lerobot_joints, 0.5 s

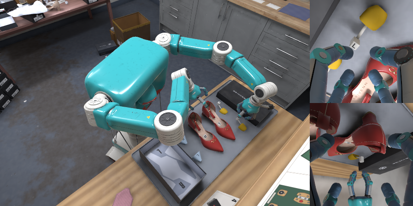R joints 108 19 -77 112 69 -78 54, 367 105 170, 47 28 -84, 30 84 45, 88, tips 0 -51 123, 51 0 123, 0 51 123, -51 0 123. L joints 94 35 -82 51 -79 91 10, 597 198 106, -8 2 -100, 90 -42 -8, 33, tips 0 24 123, 23 0 123, 0 -23 123, -23 0 123. Torso joints 369. Base. Camera 464 -509 925, -31 51 -80, 86 52 0
{"right_j1.pos": 108.1, "right_j2.pos": 19.4, "right_j3.pos": -76.9, "right_j4.pos": 111.6, "right_j5.pos": 68.6, "right_j6.pos": -78.1, "right_j7.pos": 54.0, "right_grip.pos": 70, "right_thumb_x.pos": 0.0, "right_thumb_y.pos": -51.0, "right_thumb_z.pos": 123.3, "right_index_x.pos": 50.6, "right_index_y.pos": 0.0, "right_index_z.pos": 123.3, "right_middle_x.pos": 0.0, "right_middle_y.pos": 50.6, "right_middle_z.pos": 123.3, "right_ring_x.pos": -50.6, "right_ring_y.pos": 0.0, "right_ring_z.pos": 123.3, "left_j1.pos": 93.6, "left_j2.pos": 34.7, "left_j3.pos": -82.3, "left_j4.pos": 51.0, "left_j5.pos": -78.9, "left_j6.pos": 91.4, "left_j7.pos": 9.6, "left_grip.pos": 26, "left_thumb_x.pos": 0.0, "left_thumb_y.pos": 23.8, "left_thumb_z.pos": 123.2, "left_index_x.pos": 23.0, "left_index_y.pos": 0.0, "left_index_z.pos": 123.2, "left_middle_x.pos": 0.0, "left_middle_y.pos": -22.9, "left_middle_z.pos": 123.2, "left_ring_x.pos": -23.0, "left_ring_y.pos": 0.0, "left_ring_z.pos": 123.2, "t1.pos": 369.5, "forward.pos": 0.0, "left.pos": 0.0, "turn_left.pos": 0.0}

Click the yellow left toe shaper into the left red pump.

{"right_j1.pos": 105.8, "right_j2.pos": 12.5, "right_j3.pos": -80.2, "right_j4.pos": 101.3, "right_j5.pos": 64.8, "right_j6.pos": -74.6, "right_j7.pos": 51.0, "right_grip.pos": 70, "right_thumb_x.pos": 0.0, "right_thumb_y.pos": -50.9, "right_thumb_z.pos": 123.3, "right_index_x.pos": 51.2, "right_index_y.pos": 0.0, "right_index_z.pos": 123.0, "right_middle_x.pos": 0.0, "right_middle_y.pos": 51.2, "right_middle_z.pos": 123.1, "right_ring_x.pos": -51.2, "right_ring_y.pos": 0.0, "right_ring_z.pos": 123.0, "left_j1.pos": 92.1, "left_j2.pos": 32.1, "left_j3.pos": -82.9, "left_j4.pos": 41.7, "left_j5.pos": -79.2, "left_j6.pos": 91.0, "left_j7.pos": 8.1, "left_grip.pos": 27, "left_thumb_x.pos": 0.0, "left_thumb_y.pos": 24.1, "left_thumb_z.pos": 123.3, "left_index_x.pos": 23.5, "left_index_y.pos": 0.0, "left_index_z.pos": 123.3, "left_middle_x.pos": 0.0, "left_middle_y.pos": -23.5, "left_middle_z.pos": 123.3, "left_ring_x.pos": -23.5, "left_ring_y.pos": 0.0, "left_ring_z.pos": 123.3, "t1.pos": 369.5, "forward.pos": -0.1, "left.pos": 0.0, "turn_left.pos": 0.0}
